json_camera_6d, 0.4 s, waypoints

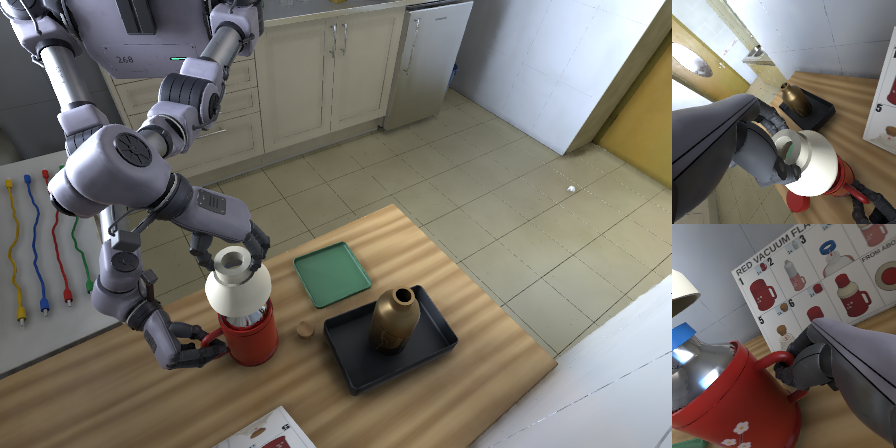R -230 239 694, 87 21 45, 16 74 -65, 0, tips 15 46 123, 21 53 126, 5 44 124, -12 43 56, -28 41 51. L -165 62 568, -6 66 74, -99 8 -15, 49, tips 15 -14 125, 23 -78 125, 5 -79 125, -12 -42 56, -28 -40 51. Base. Camera 776, 7 -67 -74
{"right": {"position": [-0.230, 0.239, 0.694], "rotation": [0.475, -0.635, -0.609, 0.158, 0.743, -0.650], "gripper": 0.000, "thumb": [0.015, 0.046, 0.123], "index": [0.021, 0.053, 0.126], "middle": [0.005, 0.044, 0.124], "ring": [-0.012, 0.043, 0.056], "little": [-0.028, 0.041, 0.051]}, "left": {"position": [-0.165, 0.062, 0.568], "rotation": [0.160, 0.743, -0.650, -0.985, 0.079, -0.153], "gripper": 0.049, "thumb": [0.015, -0.014, 0.125], "index": [0.023, -0.078, 0.125], "middle": [0.005, -0.079, 0.125], "ring": [-0.012, -0.042, 0.056], "little": [-0.028, -0.040, 0.051]}, "base": [0.000, 0.000, 0.000]}

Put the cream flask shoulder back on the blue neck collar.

{"right": {"position": [-0.230, 0.239, 0.694], "rotation": [0.475, -0.635, -0.609, 0.158, 0.743, -0.651], "gripper": 0.000, "thumb": [0.018, 0.070, 0.111], "index": [0.019, 0.034, 0.118], "middle": [0.005, 0.034, 0.117], "ring": [-0.012, 0.042, 0.056], "little": [-0.028, 0.041, 0.051]}, "left": {"position": [-0.165, 0.073, 0.579], "rotation": [0.174, 0.741, -0.648, -0.982, 0.087, -0.165], "gripper": 0.035, "thumb": [0.017, -0.044, 0.118], "index": [0.022, -0.063, 0.123], "middle": [0.005, -0.063, 0.121], "ring": [-0.012, -0.042, 0.056], "little": [-0.027, -0.040, 0.051]}, "base": [0.000, 0.000, 0.000]}
